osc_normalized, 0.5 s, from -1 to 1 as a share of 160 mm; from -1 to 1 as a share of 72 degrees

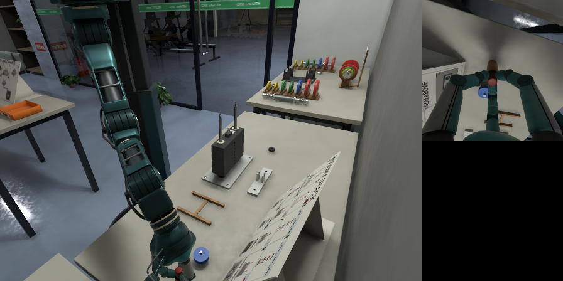R 589 300 77, 0 0 -100, -72 -70 0, 15, tips 0 -16 153, 13 8 152, -14 8 152. Base. Camera 912 408 636, -86 -4 -51, -2 100 -4

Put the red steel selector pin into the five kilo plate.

[-0.001, 0.004, 0.133, 0.000, 0.000, 0.000, 0.90, 0.000, 0.098, -0.064, -0.120, -0.067, -0.100, 0.118, -0.068, -0.102, 0.000, 0.000, 0.000]
